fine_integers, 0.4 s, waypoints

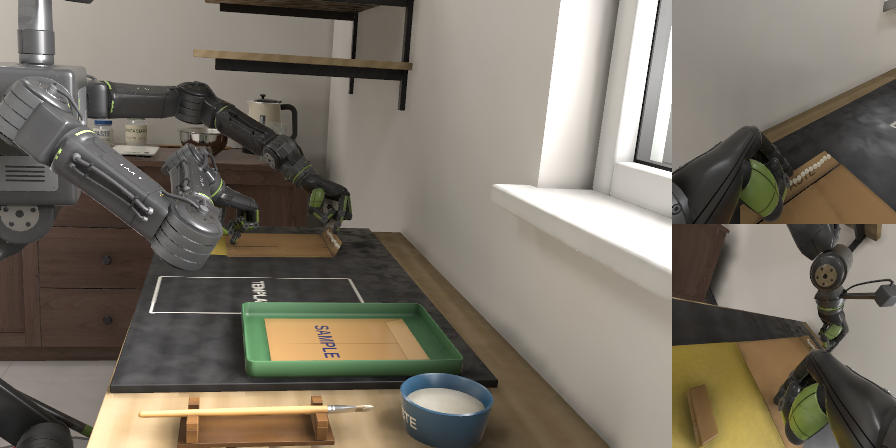R 405 13 28, 16 9 -98, 85 50 18, 0, tips 21 44 80, 19 38 119, 6 43 74, -10 40 66, -22 39 60. L 622 21 51, 7 -42 -90, -95 24 -18, 0, tips 21 -44 80, 18 -45 123, 6 -44 74, -10 -40 66, -22 -39 60. Base. Camera 217 -1454 413, 26 94 -22, 97 -25 6
40496,1310,2838,15087,26388,2320,0,2100,4431,8030,1928,3779,11856,609,4350,7443,-970,4024,6638,-2221,3865,5980,62171,2111,5126,17264,-23095,5717,0,2091,-4381,8029,1765,-4547,12324,576,-4380,7391,-1026,-4038,6606,-2201,-3862,5970,0,0,0

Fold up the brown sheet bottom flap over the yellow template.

40582,1128,1802,15121,26342,2122,0,2085,4465,8049,1381,5109,12453,610,4350,7434,-968,4025,6628,-2245,3887,6021,61745,2135,4989,17331,-23366,6081,0,2153,-4469,8049,1979,-3485,11883,610,-4350,7458,-1029,-4038,6598,-2190,-3808,6035,1,2,1
